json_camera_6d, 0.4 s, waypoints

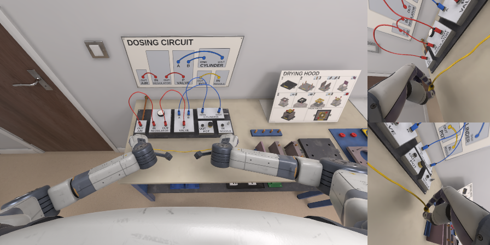R 222 129 728, 48 51 71, 10 -84 54, 2, tips 15 35 125, 15 61 125, 7 44 66, -10 42 59, -22 41 54. L -222 130 728, -48 51 72, 7 83 -55, 3, tips 15 -33 124, 16 -58 126, 7 -45 66, -10 -42 59, -21 -40 53. Base. Head 0 55. Camera 754, 0 -57 -82
{"right": {"position": [0.222, 0.129, 0.728], "rotation": [-0.869, 0.186, 0.458, 0.104, -0.837, 0.537], "gripper": 0.002, "thumb": [0.015, 0.035, 0.125], "index": [0.015, 0.061, 0.125], "middle": [0.007, 0.044, 0.066], "ring": [-0.010, 0.042, 0.059], "little": [-0.022, 0.041, 0.054]}, "left": {"position": [-0.222, 0.130, 0.728], "rotation": [0.876, 0.212, 0.434, 0.069, 0.834, -0.547], "gripper": 0.003, "thumb": [0.015, -0.033, 0.124], "index": [0.016, -0.058, 0.126], "middle": [0.007, -0.045, 0.066], "ring": [-0.010, -0.042, 0.059], "little": [-0.021, -0.040, 0.053]}, "base": [0.000, 0.000, 0.000], "head": [0.000, 0.959]}

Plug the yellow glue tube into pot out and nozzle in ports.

{"right": {"position": [0.251, 0.057, 0.724], "rotation": [-0.970, -0.144, 0.194, 0.234, -0.761, 0.605], "gripper": 0.000, "thumb": [0.015, 0.041, 0.123], "index": [0.016, 0.055, 0.124], "middle": [0.007, 0.044, 0.066], "ring": [-0.010, 0.042, 0.059], "little": [-0.022, 0.041, 0.054]}, "left": {"position": [-0.141, 0.059, 0.725], "rotation": [0.982, -0.108, 0.154, 0.181, 0.761, -0.622], "gripper": 0.000, "thumb": [0.016, -0.040, 0.123], "index": [0.017, -0.051, 0.124], "middle": [0.007, -0.045, 0.066], "ring": [-0.010, -0.042, 0.058], "little": [-0.021, -0.041, 0.053]}, "base": [0.000, 0.000, 0.000], "head": [-0.001, 0.959]}
